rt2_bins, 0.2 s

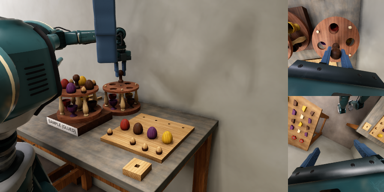R 297 -291 456, 0 0 -100, 0 100 0, 110. L 339 610 196, 0 1 -100, 89 46 0, 30. Base. Camera 303 -603 492, 12 94 -33, 99 -13 -1

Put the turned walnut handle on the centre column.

0 128 128 128 128 128 128 0 128 128 123 128 129 128 205 128 128 128
